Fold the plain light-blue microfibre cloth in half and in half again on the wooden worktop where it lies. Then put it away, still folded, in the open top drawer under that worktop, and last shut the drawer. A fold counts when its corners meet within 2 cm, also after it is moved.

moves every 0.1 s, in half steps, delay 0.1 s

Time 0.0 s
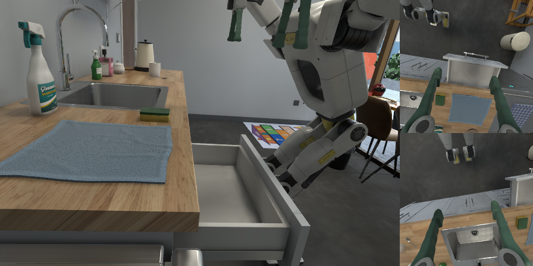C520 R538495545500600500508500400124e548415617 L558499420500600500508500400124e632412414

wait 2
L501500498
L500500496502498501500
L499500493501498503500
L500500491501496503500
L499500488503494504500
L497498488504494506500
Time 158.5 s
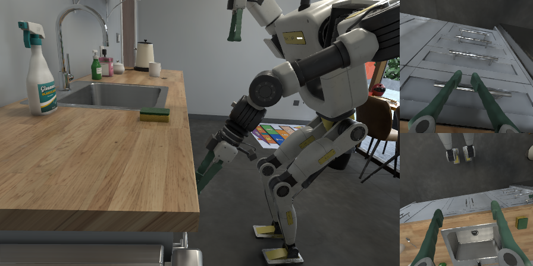C520 R538495545500600500508500400124e548415617 L504598402453588497508500400024e600486389

L489498499
L491500500
L489500499
L487500498
L485498499
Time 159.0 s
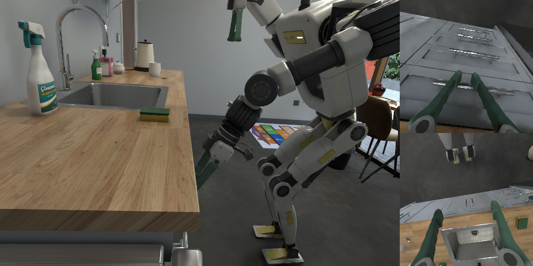C520 R538495545500600500508500400124e548415617 L502598402453588497508500400024e598485390

L498502499500500500500
L500498500
L500498500
hold
hold
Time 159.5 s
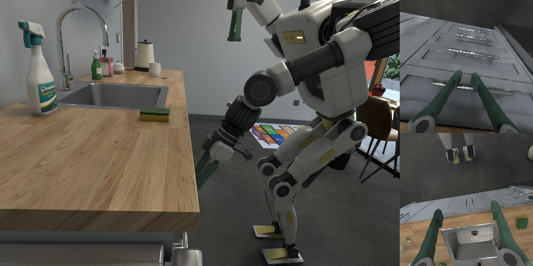C520 R538496545500600500508500400124e548415617 L501598402453588497508500400024e598485390

hold
L502498501500500500516
L526494501
L554488504500500500540
L575472505500500500540
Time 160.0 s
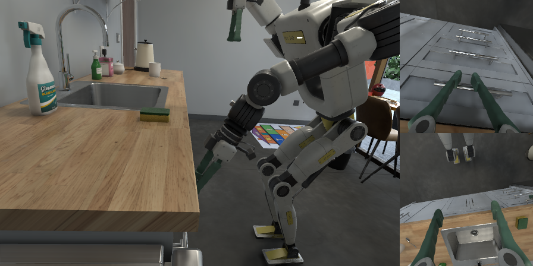C520 R538496545500600500508500400124e548415617 L505597402453588496508500400029e600485389

L583454507500500500540
L580442505500500500540
L571440505500500500540
L551450505500500500540
L536466504501502498534
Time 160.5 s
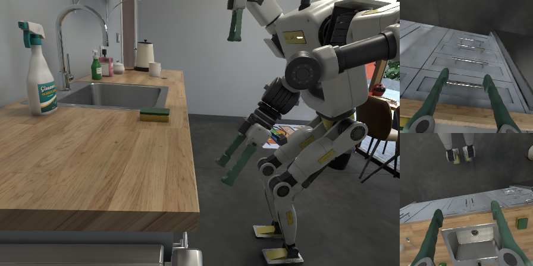C520 R538495545500600500508500400124e548415617 L525584404453588496508500400098e624483384

L518482500
hold
hold
hold
hold
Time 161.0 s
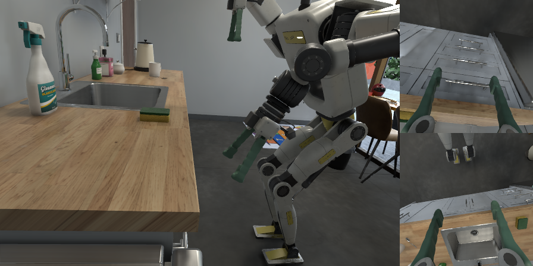C520 R538496545500600500508500400124e548415617 L529580404453588497507500400124e631483384

hold
L499500502
L496498503
hold
hold
hold
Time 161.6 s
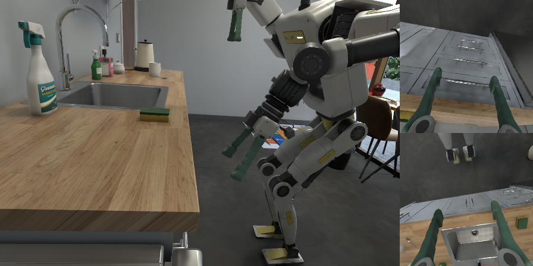C520 R538495545500600500508500400124e548415617 L528580404453588497507500400124e630482384

hold
hold
hold
hold
hold
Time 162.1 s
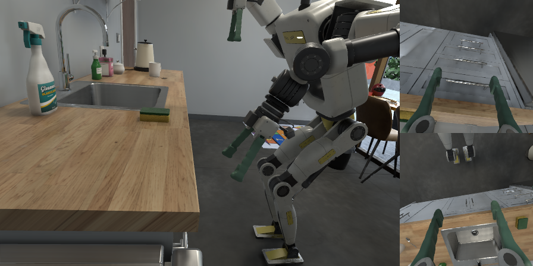C520 R538495545500600500508500400124e548415617 L528580404453588497507500400124e630482384

hold
hold
hold
hold
hold
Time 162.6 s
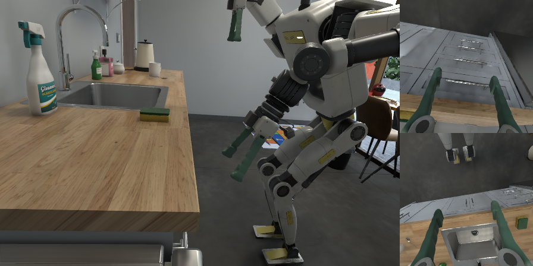C520 R538495545500600500508500400124e548415617 L528580404453588497507500400124e630482384

done
